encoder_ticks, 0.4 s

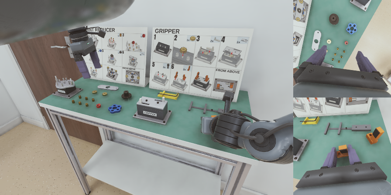R joints 56 46 -130 101 41 -41 -105, 456 -199 22, 78 21 -59, 25 -97 0, 36. L joints 90 57 -110 105 -64 -2 -119, 458 291 169, 4 -13 -99, -97 -24 -1, 94. Torso joints 576. Base. Camera -35 -183 415, 77 36 -52, 39 -92 -5
2682,2567,573,3193,2517,1585,858,36,3071,2691,800,3245,1321,2026,697,94,576,0,0,2048

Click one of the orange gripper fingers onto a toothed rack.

2686,2572,575,3205,2515,1580,853,0,3071,2691,800,3245,1321,2026,697,94,576,0,0,2048
